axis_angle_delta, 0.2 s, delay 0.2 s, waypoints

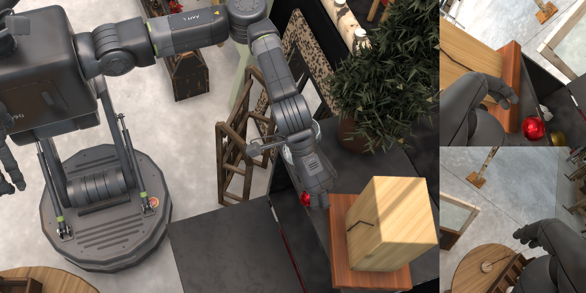R 367 41 1315, 0 0 -100, 100 0 0, 96, tips 15 -12 123, 21 106 124, 4 106 125, -13 107 122, -28 104 102. L 457 571 968, -3 15 -99, -99 -14 0, 54, tips 15 -12 124, 24 -81 125, 6 -81 125, -10 -40 66, -21 -39 59. Camera 773 258 1938, -45 14 -88, 31 95 -1

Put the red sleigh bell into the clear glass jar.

right position: 0.0 0.0 0.0
left position: 0.0 0.0 -0.5; rotation: -0.49 -0.80 -0.35 0.1; thumb: 0.0 0.1 0.0; index: 0.0 0.1 0.0; ring: 0.0 0.0 0.0; little: 0.0 0.0 0.0
